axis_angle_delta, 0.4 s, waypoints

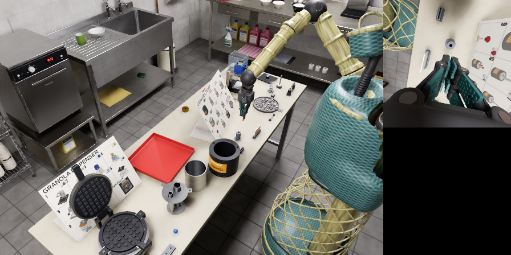R 547 153 1014, -1 1 -100, 96 27 -1, 3. Base. Camera -278 1268 2077, 57 -49 -66, -66 -75 -1

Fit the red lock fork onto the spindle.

position: 9.5 -11.2 4.6; rotation: -0.23 -0.06 0.97 2.6; gripper: 0.0
base: 0.0 0.0 0.0
